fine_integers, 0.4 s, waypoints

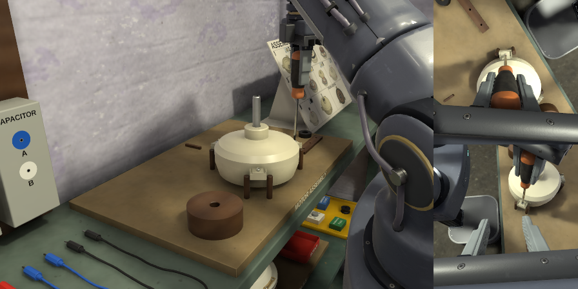R 330 -342 277, 1 70 -71, 100 0 1, 46. L 381 -213 227, 1 0 -100, -76 65 0, 29. Base. Camera 60 577 405, 53 -77 -37, -83 -56 -3
33002,-34161,27739,-17650,-17688,-7317,4644,38104,-21309,22714,-13151,28458,14,2887,0,0,0

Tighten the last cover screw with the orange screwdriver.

33020,-34154,27734,-17648,-17695,-7331,4644,38009,-20876,22327,238,31403,35,41,4,3,0
